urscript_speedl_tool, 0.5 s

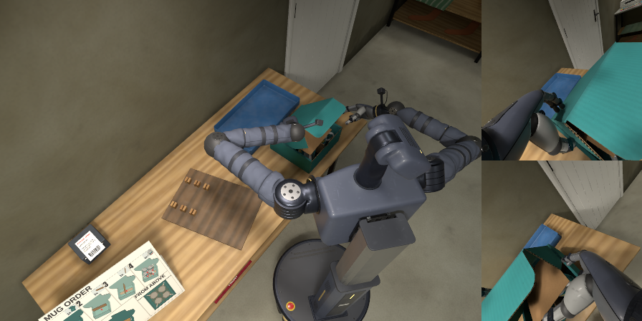R 408 1246 1030, -90 37 -22, -4 44 90, 96, tips 15 -12 123, 24 106 124, 6 107 125, -10 40 66, -21 39 60. L 175 1229 940, 19 97 16, 26 11 -96, 60, tips 16 -9 125, 24 -84 125, 6 -85 126, -10 -40 66, -21 -39 60. Base. Camera 1451, -5 84 54, 100 6 0

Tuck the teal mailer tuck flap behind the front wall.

speedl(in_tool([0.018, -0.150, -0.054, 0.00, 0.00, 0.00]), a=5) # right
rq_move(0) # right
set_thumb([0.000, 0.000, 0.000]) # right
set_index([0.000, 0.000, 0.000]) # right
set_middle([0.000, 0.000, 0.000]) # right
set_ring([0.000, 0.000, 0.000]) # right
set_little([0.000, 0.000, 0.000]) # right
speedl(in_tool([0.015, 0.018, 0.022, -0.13, -0.08, 0.18]), a=5) # left
rq_move(99) # left
set_thumb([0.000, 0.000, 0.000]) # left
set_index([0.000, 0.000, 0.000]) # left
set_middle([0.000, 0.000, 0.000]) # left
set_ring([0.000, 0.000, 0.000]) # left
set_little([0.000, 0.000, 0.000]) # left
set_base([0.000, 0.000, 0.000])
